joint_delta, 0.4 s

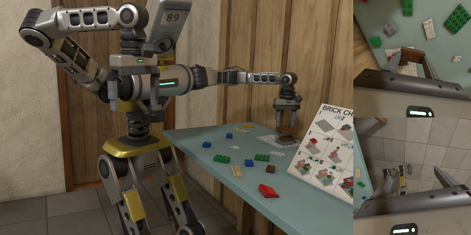R joints -13 129 31 103 -50 92 -151, 369 -321 344, 0 0 -100, 0 -100 0, 110. L joints 106 104 -104 96 -93 92 133, 285 572 126, 1 0 -100, -64 -77 0, 57. Torso joints 349. Base. Camera 1036 -780 497, -72 65 -23, 67 74 1

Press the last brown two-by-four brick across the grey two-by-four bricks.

R499500500501499499500500 L485544494389489468533490 B500500500
